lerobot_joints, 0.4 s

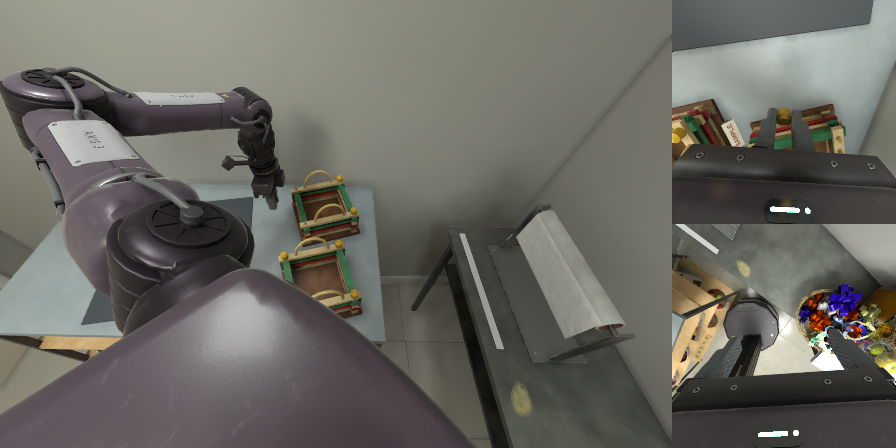R joints 1 138 13 118 -73 47 131, 381 -341 415, 0 0 -100, 0 -100 0, 110. L joints 62 101 -84 95 -68 4 41, 300 581 124, 0 0 -100, 69 72 0, 17. Torso joints 813. Base. Head 50 52. Camera 102 59 697, 39 47 -79, 77 -64 0
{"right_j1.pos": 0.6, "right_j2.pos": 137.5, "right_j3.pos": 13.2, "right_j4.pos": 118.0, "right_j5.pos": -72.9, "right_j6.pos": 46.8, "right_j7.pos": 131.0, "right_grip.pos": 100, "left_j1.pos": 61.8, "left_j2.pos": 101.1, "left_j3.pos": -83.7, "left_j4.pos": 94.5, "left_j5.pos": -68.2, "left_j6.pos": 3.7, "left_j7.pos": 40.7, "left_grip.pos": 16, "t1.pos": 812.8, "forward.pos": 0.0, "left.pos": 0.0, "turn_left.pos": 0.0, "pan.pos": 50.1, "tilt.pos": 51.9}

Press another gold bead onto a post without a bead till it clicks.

{"right_j1.pos": 0.8, "right_j2.pos": 137.4, "right_j3.pos": 13.1, "right_j4.pos": 118.1, "right_j5.pos": -73.0, "right_j6.pos": 46.8, "right_j7.pos": 130.9, "right_grip.pos": 100, "left_j1.pos": 63.8, "left_j2.pos": 84.7, "left_j3.pos": -76.5, "left_j4.pos": 71.2, "left_j5.pos": -76.9, "left_j6.pos": 1.7, "left_j7.pos": 32.9, "left_grip.pos": 0, "t1.pos": 812.8, "forward.pos": 0.0, "left.pos": 0.0, "turn_left.pos": 0.0, "pan.pos": 50.0, "tilt.pos": 51.9}
